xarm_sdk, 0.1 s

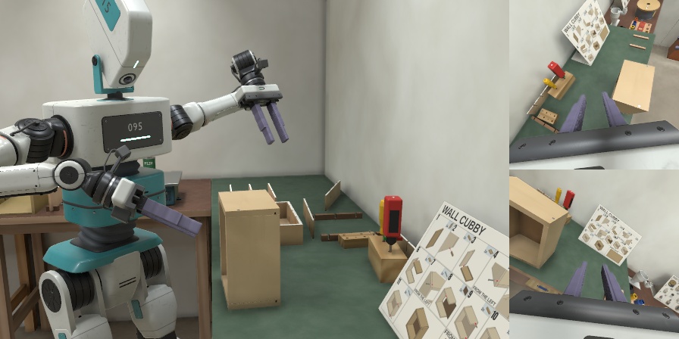R 549 -188 261, 68 57 -46, 74 -54 40, 36. L 432 267 383, 56 -15 -82, -26 -97 0, 40. Base. Camera 1258 -880 577, -61 77 -20, 79 62 -2
right.set_servo_cartesian([548.7, -188.5, 261.3, 139.0, -52.2, 88.0])
right.set_gripper_position(236)
left.set_servo_cartesian([432.0, 267.0, 383.2, 179.9, -35.2, -15.1])
left.set_gripper_position(263)
base.move(0.0, 0.0, 0.0)

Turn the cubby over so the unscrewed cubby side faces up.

right.set_servo_cartesian([514.0, -155.6, 267.1, 123.3, -49.6, 110.1])
left.set_servo_cartesian([432.2, 267.0, 383.1, 179.9, -35.2, -15.1])
